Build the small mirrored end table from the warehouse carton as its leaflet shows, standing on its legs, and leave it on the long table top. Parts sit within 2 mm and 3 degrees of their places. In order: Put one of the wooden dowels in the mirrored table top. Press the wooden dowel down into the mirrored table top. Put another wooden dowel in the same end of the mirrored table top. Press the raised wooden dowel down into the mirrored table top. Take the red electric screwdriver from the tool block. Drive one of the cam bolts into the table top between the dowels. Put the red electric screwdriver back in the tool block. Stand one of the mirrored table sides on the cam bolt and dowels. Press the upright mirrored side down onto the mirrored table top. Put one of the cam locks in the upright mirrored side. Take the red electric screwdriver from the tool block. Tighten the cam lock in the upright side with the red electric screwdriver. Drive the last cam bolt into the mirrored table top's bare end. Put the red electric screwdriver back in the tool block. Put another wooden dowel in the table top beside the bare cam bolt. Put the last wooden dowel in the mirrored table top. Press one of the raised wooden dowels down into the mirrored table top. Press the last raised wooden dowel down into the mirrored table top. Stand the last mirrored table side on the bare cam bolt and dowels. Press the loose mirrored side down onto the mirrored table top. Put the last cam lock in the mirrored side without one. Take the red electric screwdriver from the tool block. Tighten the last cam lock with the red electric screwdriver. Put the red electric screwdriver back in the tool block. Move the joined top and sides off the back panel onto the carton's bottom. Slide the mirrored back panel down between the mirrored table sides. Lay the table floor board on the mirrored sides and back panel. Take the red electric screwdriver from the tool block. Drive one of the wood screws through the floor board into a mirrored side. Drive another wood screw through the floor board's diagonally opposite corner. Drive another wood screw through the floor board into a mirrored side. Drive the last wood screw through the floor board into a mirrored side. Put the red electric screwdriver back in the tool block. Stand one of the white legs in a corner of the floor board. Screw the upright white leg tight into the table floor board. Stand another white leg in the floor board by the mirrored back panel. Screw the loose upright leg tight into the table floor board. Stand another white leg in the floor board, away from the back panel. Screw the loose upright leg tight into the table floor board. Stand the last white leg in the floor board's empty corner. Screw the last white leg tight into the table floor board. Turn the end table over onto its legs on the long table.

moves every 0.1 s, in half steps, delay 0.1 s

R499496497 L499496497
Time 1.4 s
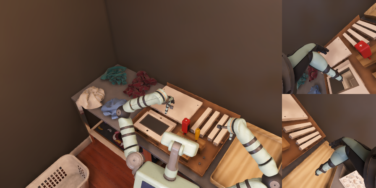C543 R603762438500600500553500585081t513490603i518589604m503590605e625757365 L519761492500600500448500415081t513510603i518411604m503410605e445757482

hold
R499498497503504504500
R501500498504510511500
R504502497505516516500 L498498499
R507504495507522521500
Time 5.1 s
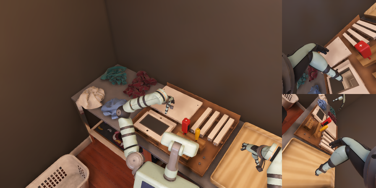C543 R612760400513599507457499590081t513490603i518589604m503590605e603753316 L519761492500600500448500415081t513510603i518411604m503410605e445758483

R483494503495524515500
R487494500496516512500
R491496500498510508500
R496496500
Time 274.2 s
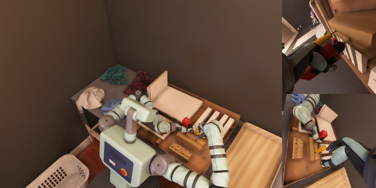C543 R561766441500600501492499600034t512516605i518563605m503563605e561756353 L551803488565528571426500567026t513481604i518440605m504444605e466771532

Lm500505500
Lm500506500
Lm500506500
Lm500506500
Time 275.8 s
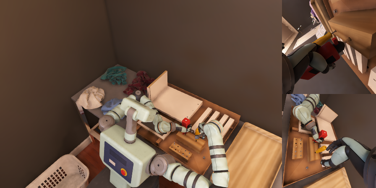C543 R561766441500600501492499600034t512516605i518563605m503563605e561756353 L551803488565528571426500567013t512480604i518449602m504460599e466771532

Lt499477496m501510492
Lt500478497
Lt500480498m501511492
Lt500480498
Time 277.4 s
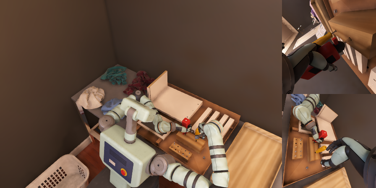C543 R561766441500600501492499600034t512516605i518563605m503563605e561756353 L551803488565528571426500567017t511483607i518449600m504459597e466771532

R502512532 L497484501
R505522554t500505500i500494500m500495500 L497472501
R508532573t500505500i500494500m500495500 L496460498
R511538586t500505500i500494500m500495500 L496450498e496462498
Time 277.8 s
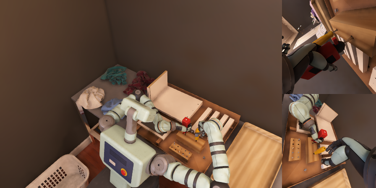C543 R562769448500600500492500600025t512521605i518558605m503558605e563753357 L551800488565528571426500567017t511483607i518449600m504459597e465770532

R513542591t500505500i500494500m500495500 L496446500e495460497
R512544593503506499500t500505500i500494500m500495500 L493440501e488458501
R512542593503512499500t500505500i500494500m500495500 L485436504496498503500e484456501
R512542593501516498500t500505500i500494500m500494500 L463440511493492505500e473456509
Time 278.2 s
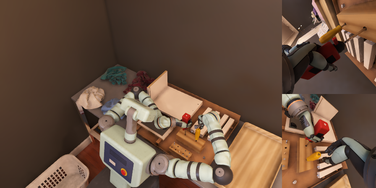C543 R565779467499600500494500600013t512526605i518551606m503552605e568745372 L550789488565528571426500567017t511483607i518449600m504459597e464761532

R512542593502522496500t500505500i500494500m500494500 L442448523488486507500e461456516
R511544595504526497500t500505500i500494500m500494500 L425456534481482511500e446458523
R511542595503526499500t500506500m500494500 L412460541476478513500e434460525
R514542594501528498500t500503499m500499499 L407468548474476512500e421462528
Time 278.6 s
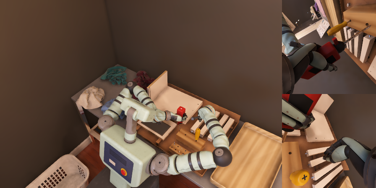C543 R569789488500600499509501600001t513532605i518545606m503545606e571740392 L539779493557538573421502561017t511483607i518449600m504459598e455751535

R514542594502528496500t502516494i499489496m501494497 L406474549474474512500
R512544593504528497500t502517493m501494497 L408480555471474513500
R512542593504528497500t502515494i499491496 L409482558471474513500
R513542591501526498500t502504499i499498499m500499500 L411486558470474512500
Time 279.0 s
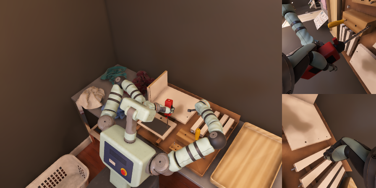C543 R572799509500600499529501596000t512536604i518540605m504541604e570740414 L519774504540557572411505545017t511483607i518449600m504459598e436744541

R513542587503524499500t501502499i500501500m499500500 L412490561471474510500
R509542572504520497500t501502499 L411494563470474507500
R505540549504514497500t501504499i500498499 L413498564468476506500
R500538527504508497500m500499500 L414502565468476506500
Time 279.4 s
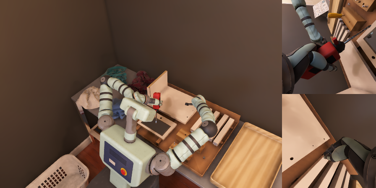C543 R575810528500600499545501589000t512535604i519542605m503541605e565746435 L499774517524574563404508527017t511483607i518449600m504459598e410743543

R497534510m501499500 L416504566471474505500
R497526501501502498500 L417506568470474503500
R499514497 L420510572468474502500
R499506497 L421512574469472500500
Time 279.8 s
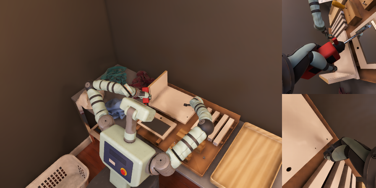C543 R575818532501600499548500588000t512536604i519542605m504542605e564750440 L477776534511589545401510505017t510483607i518449600m504459598e377750534

R499500497 L425514574471472499500
L430518577473474496500
L433520581474472494500
L439524583474472494500
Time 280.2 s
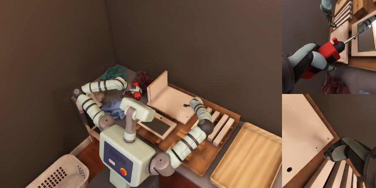C543 R575819532501600499548500588000t512536604i519542605m504542605e564751440 L463780548507596528402511486017t510483607i518449600m504459598e365751525

L448528586475472492500
L457532590478472491500
L467534593480472490500
L479538592483472489500
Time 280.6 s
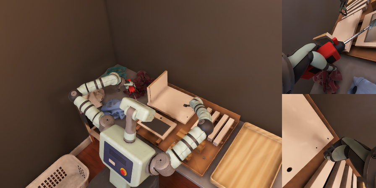C543 R575819532501600499548500588000t512536604i519542605m504542605e564751440 L450789570510599508409512460017t510483607i518449600m504459598e361752522

L490542591486474488500
L504542591489476490500
L513544591492476489500
L523546589492476489500e557520553
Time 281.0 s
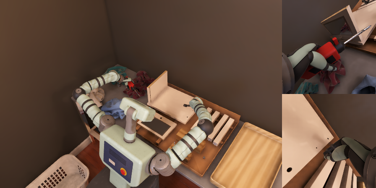C543 R575819532501600499548500588000t512536604i519542605m504542605e564751440 L449799591517598499419514442017t510483607i518449600m504459598e369755531

L532546585494478490500
L540544582496480489500
L544546578498482490500
L548542566499486493500
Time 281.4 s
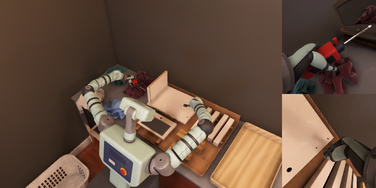C543 R575819532501600499548500588000t512536604i519542605m504542605e564750440 L454809609525597496430515431017t510483607i518449600m504459598e379760539

L548538553501488494500
L544532528502490496500
L538522503501494498500
L531514486e525506508
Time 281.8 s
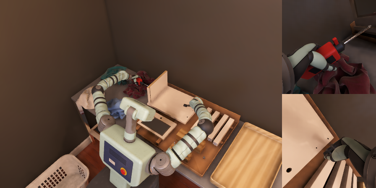C543 R575819532501600499548500588000t512536604i519542605m504542605e564750440 L463819621529595497437517424017t510483607i518449600m504459598e393768547

L526512479e518498504
L520506483
Rt500503498 L513500487
hold
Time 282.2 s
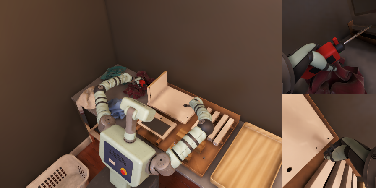C543 R575819532501600499548500588000t512536604i519542605m504542605e564750440 L469823619530595497438517423017t510483607i518449600m504459598e395768547

L501494494
Rt500503499
hold
L502494496
hold
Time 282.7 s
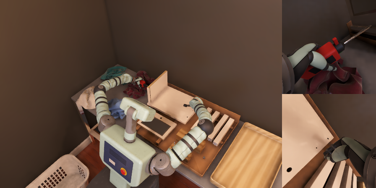C543 R575819532501600499548500588000t512535604i519542605m504541605e564750440 L469823619530595497438517424017t510483607i518449600m504459598e395767547

hold
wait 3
R501498494 L502492492
hold
R501496494t501504499 L501492494
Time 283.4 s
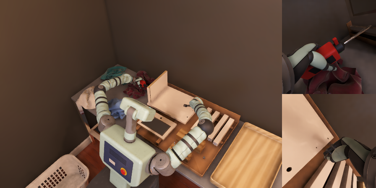C543 R575819532501600499548500588000t512535604i519542605m504541605e564750440 L470823618530595497438517424017t510483607i518449600m504459598e395767547

R500496496 L500492496
hold
hold
R499502497 L501494494501500498500
R497510496502500501500 L504494491
